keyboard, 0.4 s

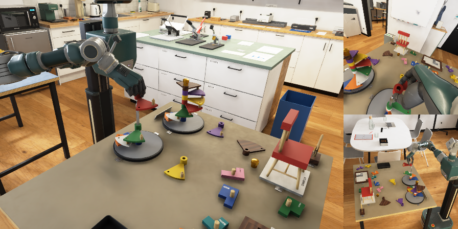R -115 367 836, 19 91 37, 90 -1 -44, 11, tips 16 28 124, 16 62 125, 7 45 63, -10 43 56, -22 42 51. Base. Camera 623, 2 48 88, 100 -4 0

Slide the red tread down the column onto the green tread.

> a5 f2 w12 q3 x11
